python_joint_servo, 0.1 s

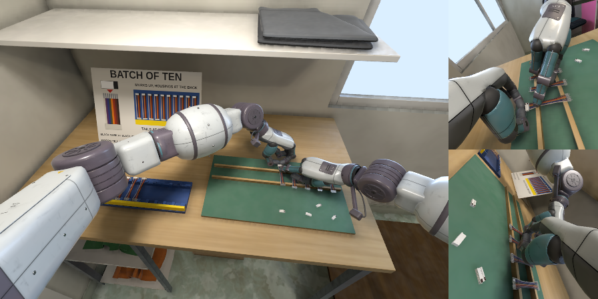R joints 56 69 -58 113 53 -20 -15, 662 -281 18, 45 0 -89, 50 83 25, 0, tips 44 96 117, 40 136 149, 8 49 80. L joints 87 12 -79 71 90 -52 -30, 731 -207 8, -11 -9 -99, -19 98 -7, 0, tips 24 -48 133, 28 -64 135, 9 -54 88. Torso joints 469. Base. Head 0 46. Camera 199 0 631, 70 0 -71, 0 -100 0
right.servo_j([0.976, 1.211, -1.008, 1.979, 0.930, -0.357, -0.254])
right.gripper.move(0.000)
right.move_thumb(0.044, 0.096, 0.117)
right.move_index(0.040, 0.136, 0.149)
right.move_middle(0.008, 0.049, 0.080)
left.servo_j([1.526, 0.216, -1.380, 1.235, 1.566, -0.904, -0.523])
left.gripper.move(0.000)
left.move_thumb(0.024, -0.048, 0.133)
left.move_index(0.028, -0.064, 0.135)
left.move_middle(0.009, -0.054, 0.088)
torso.move(0.469)
base.move(0.000, 0.000, 0.000)
head.move(-0.001, 0.798)

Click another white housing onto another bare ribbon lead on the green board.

right.servo_j([0.993, 1.180, -1.018, 1.965, 0.898, -0.452, -0.260])
right.move_thumb(0.045, 0.096, 0.118)
right.move_index(0.045, 0.120, 0.154)
left.servo_j([1.524, 0.218, -1.381, 1.242, 1.562, -0.902, -0.517])
left.move_thumb(0.024, -0.049, 0.132)
left.move_index(0.028, -0.063, 0.134)
left.move_middle(0.009, -0.054, 0.086)
torso.move(0.468)
